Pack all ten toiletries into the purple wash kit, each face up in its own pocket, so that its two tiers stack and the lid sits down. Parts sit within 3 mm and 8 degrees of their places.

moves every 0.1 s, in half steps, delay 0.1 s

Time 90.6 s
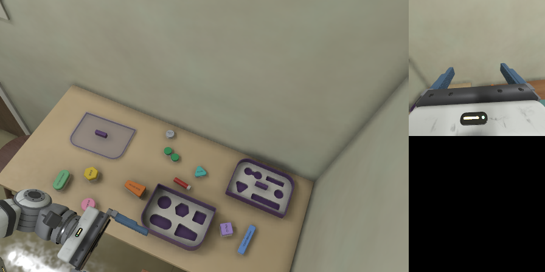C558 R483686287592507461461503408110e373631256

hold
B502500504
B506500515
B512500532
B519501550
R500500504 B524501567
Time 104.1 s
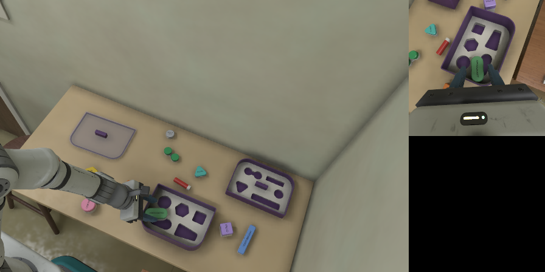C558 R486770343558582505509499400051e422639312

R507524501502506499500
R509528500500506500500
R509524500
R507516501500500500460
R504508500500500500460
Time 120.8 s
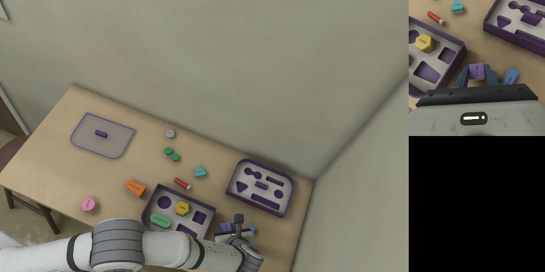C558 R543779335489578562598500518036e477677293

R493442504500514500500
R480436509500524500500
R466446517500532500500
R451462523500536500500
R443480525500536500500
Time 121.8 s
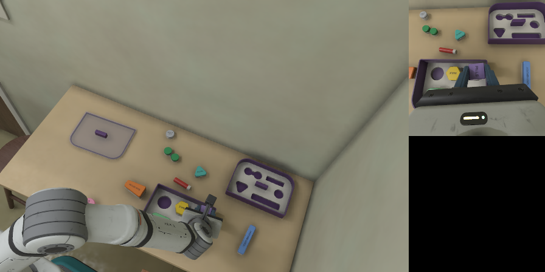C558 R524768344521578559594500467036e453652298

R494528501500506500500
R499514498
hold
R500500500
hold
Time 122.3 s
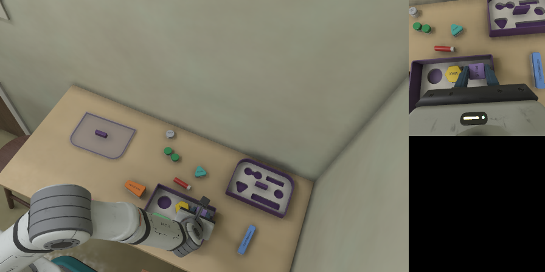C558 R523773344523578558593500463036e454654299

R500500500
R500504500
R501508502502502499500
R501512502
R500514500
R500516500
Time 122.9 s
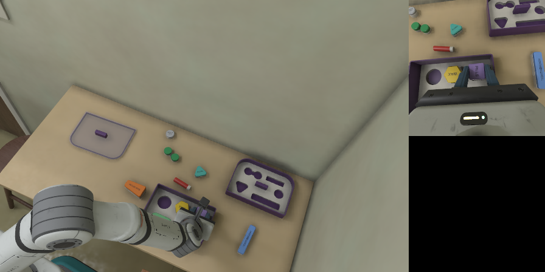C558 R523775344524577559593500462036e456655299

R500518500
R500514500
R500510500500500500510
R500506500500500500506
R500506500
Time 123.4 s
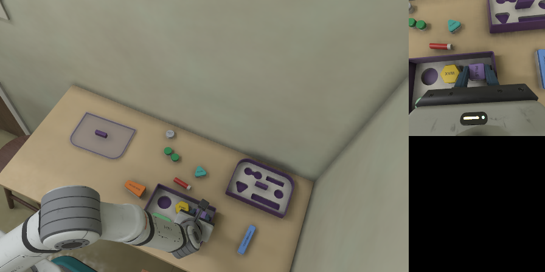C558 R523778344524577559593500462036e458657299

hold
hold
hold
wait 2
R500488500
R498474501
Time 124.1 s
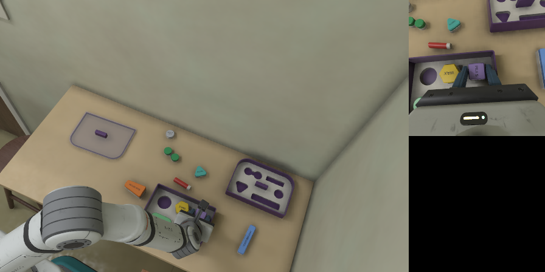C558 R523779344524577559593500462042e458657300

R493452499
R482434501500498500500
R455430502498488501500
R429438504498476501519
R419458502498468501500
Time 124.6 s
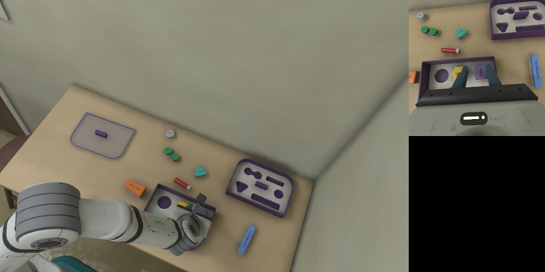C558 R518766345522578559594500465042e449649298

R419476502498464501500
R420488504498462501500
R418492505498460501500
R419496502498460501500
R419500502498460501500
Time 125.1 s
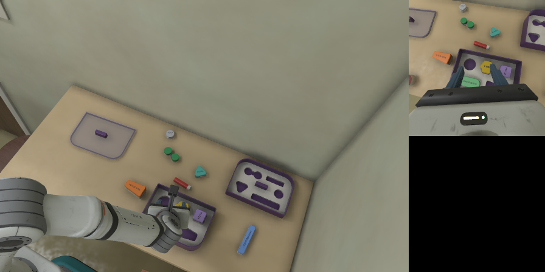C558 R497760345503579562600499496061e438642296

R419502502497462499500
R419502502497462499500
R418504501498462501500
R420506501498460501500
R422508500497462499500
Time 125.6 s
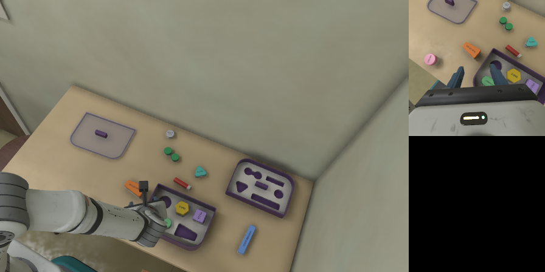C558 R473760346480580557594499534061e431640297

R419510500497462499500
R421514499497462499500
R424518499498462501500
R424522499498462501500
R424526499497462499500
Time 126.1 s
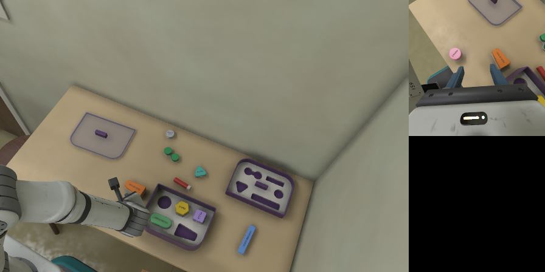C558 R455763346465581546579499561061e428639300

R426530498499468498500
R433532499499476498500
R452526500500488500500
R469518499500494500500
R486508499
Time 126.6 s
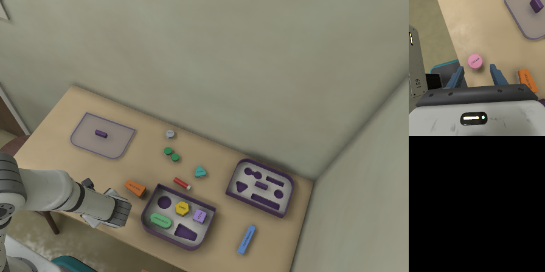C558 R437771346456582536562499579061e428640306

hold
hold
R500500500
R498502501
R496508505
R493518508
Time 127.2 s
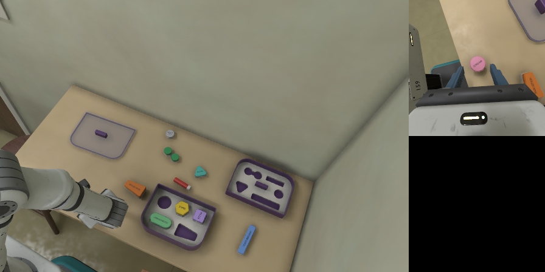C558 R435772346455582535561499579061e428640306

R487528514499502503500
R483534514
R484528512500500500500
R489518509500500500460
R494508506500500500460
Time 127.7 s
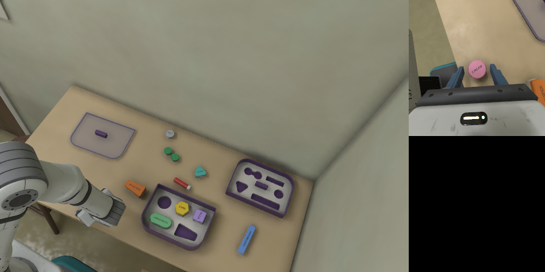C558 R432779349455582535562500579061e433644312

R497506502500500500460
R500502500500500500460
R500500500500500500460
R500500500500500500490
R499500498500500500490
R500500500500500500490
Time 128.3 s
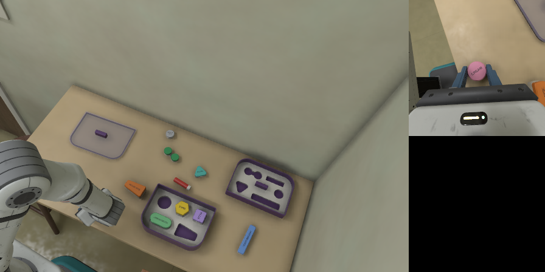C558 R431780349455582535562500579043e434644313

R500500500
hold
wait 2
R500490500
R502476499
R504454500502502499500
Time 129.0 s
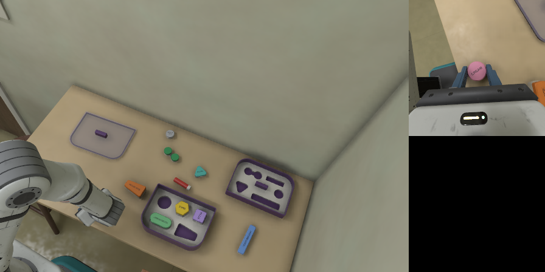C558 R432780349455582535562500579043e433644313

R515436503502506499500
R542432506500516500500
R571438508500524500500
R595458510500528500500
R605476512500530500500
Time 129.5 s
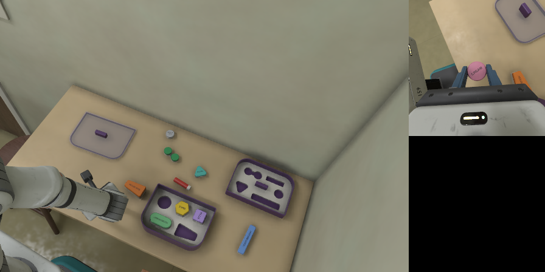C558 R442764350460582541571500570043e424638302

R611492513500530500500
R613498512500530500500
R610500511500530500500
R610504511499532498500
R610510511499530498500
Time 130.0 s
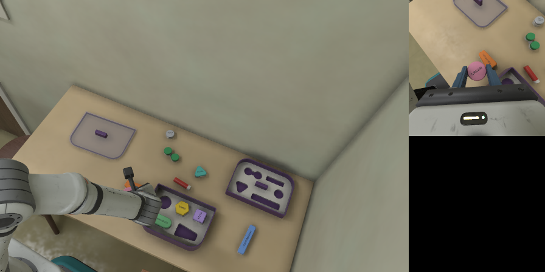C558 R468762353470582549586501551043e433641303

R604520510501528497500
R582536506502522499500
R553548504500514500500
R527542503
R508530502
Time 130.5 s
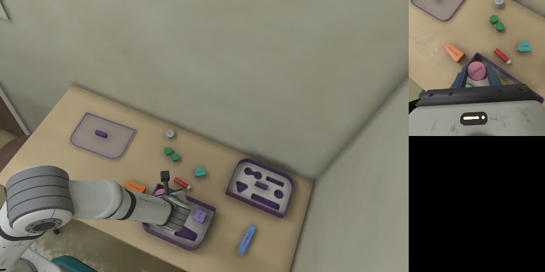C558 R492770355482582554595501531043e449651305

R500514500
R497506499
hold
hold
R500502500501500497500
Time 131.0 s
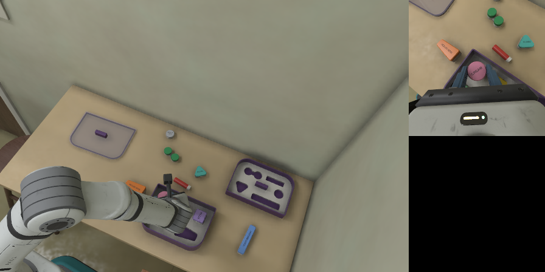C558 R492773356482582554595500531043e450652306

R500508500
R499512498
R499516498
R500516500
R500516500
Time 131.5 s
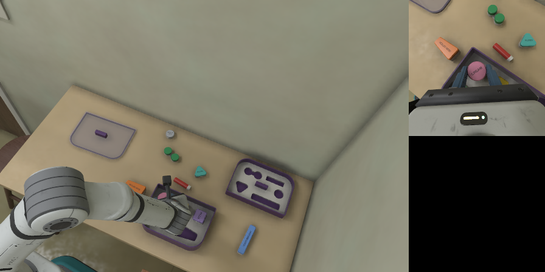C558 R492776356483582554595499531043e452653306

R500514500
R500510500500500500510
R500506500500500500509
R500504500
hold
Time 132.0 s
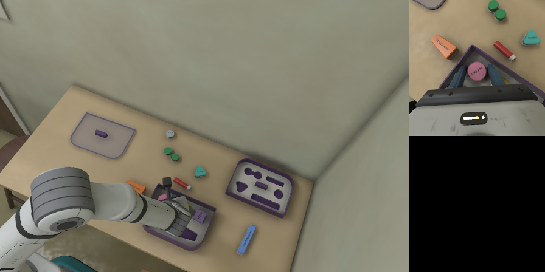C558 R492779356483582554595499531053e453654307

hold
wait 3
R500490500
R500476500
R500452500
R498432501500498500500
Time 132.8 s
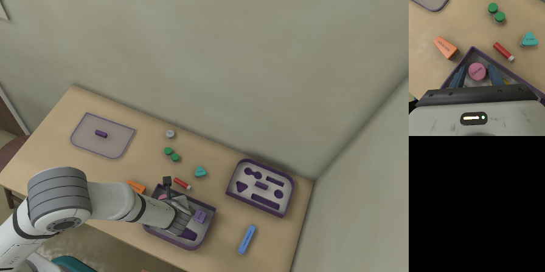C558 R492776356483582554595499531052e452653306

R490426503500488500500
R481430506501474502500
R472446511501466502500
R464464514501462502500
R457482517501462502500
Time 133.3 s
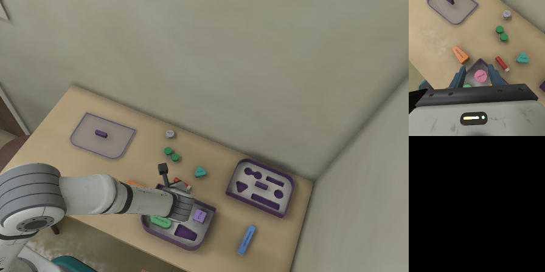C558 R488759357473582550588499548052e443647304

R454498519501462502500
R455516518501462502500
R458528515501462502500
R465536511501462502500
R473540509501464502500
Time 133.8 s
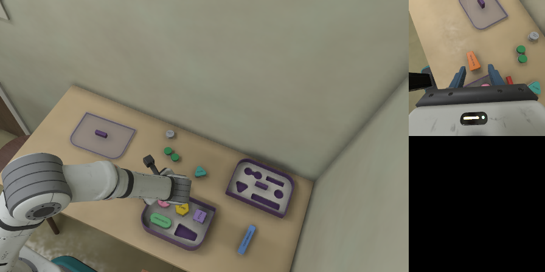C558 R477762361456581539566500575052e443648310

R478542506501468502500
R481540504501472502500
R486534503500482500500
R490526503500490500500
R496514500
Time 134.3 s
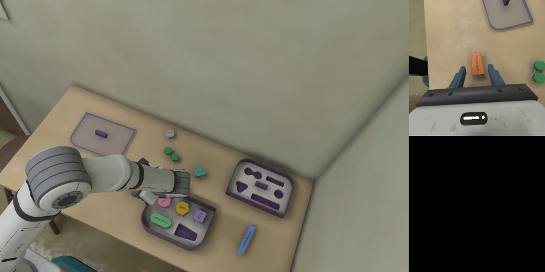C558 R472772363448581527546500589052e449655317

hold
hold
hold
R496506505
R490514506
R483524510
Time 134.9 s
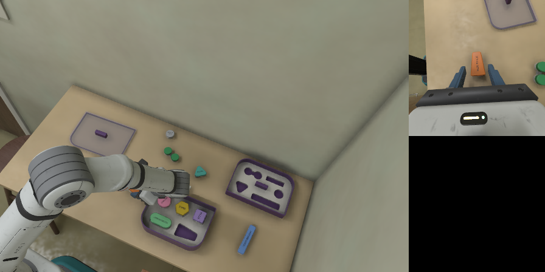C558 R471774363447580527545500589052e450656319

R478528510
R480524509
R488514507502502499460
R495508503502500499460
R497506499500500500460
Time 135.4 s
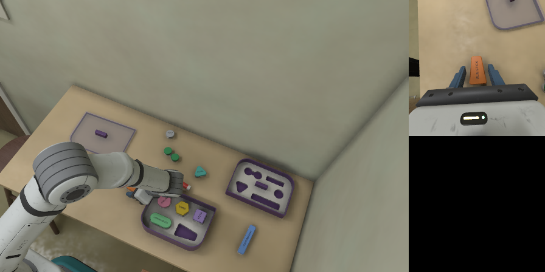C558 R467779366448580528546499589052e451658321

R498504501500500500460
R500500500500500500460
hold
hold
hold
hold
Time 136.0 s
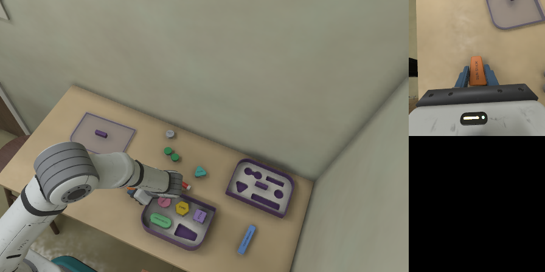C558 R467780365447580528546499589035e451658321

R500488500
R500474500500502500500
R503462501502510495500
R504456500501520490500
R511458499499528489500
R512466498498534492500
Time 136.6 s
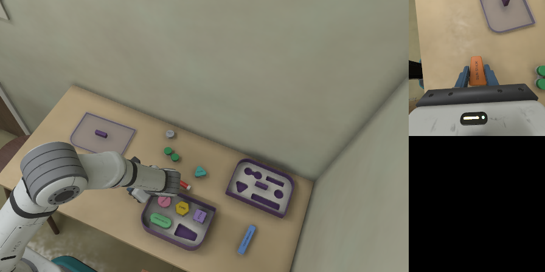C558 R467773366452582532552497586035e446653318

R514476497497538495500
R515480494497540495500
R517482493497540495500
R518484492497538495500
R518486492497538495500
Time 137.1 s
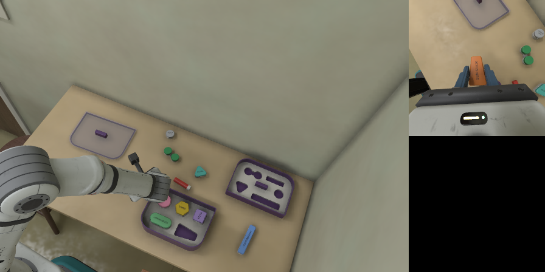C558 R471766364472586543579495561035e436644310

R519488489498540497500
R518490487498540497500
R521490488498540497500
R521490488499538498500
R520492486499538498500
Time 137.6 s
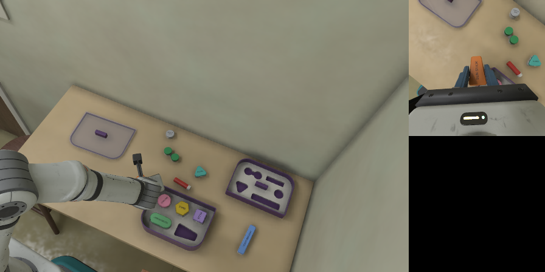C558 R476764362489587548594494533035e431641306

R522494485499540498500
R522496485499540498500
R522496485500540500500
R522496485500538500500
R521498484500538500500
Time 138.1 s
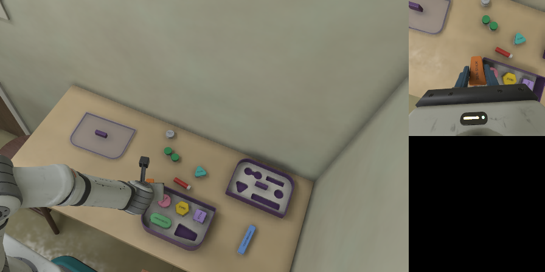C558 R481762358507587548600493497035e426639303

R522498483500540500500
R522498483500540500500
R521498484500540500500
R521500484500538500500
R522500483502538499500
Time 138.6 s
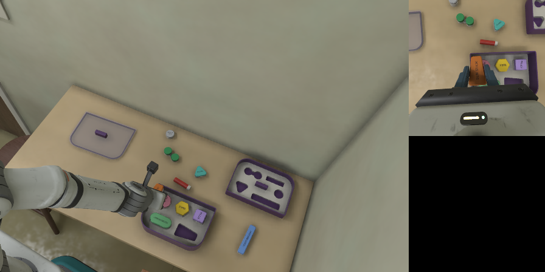C558 R487762354523587543593493463035e424638302

R521500481502540499500
R521500481502540499500
R521502481502540499500
R521502481502540499500
R520502482502538499500
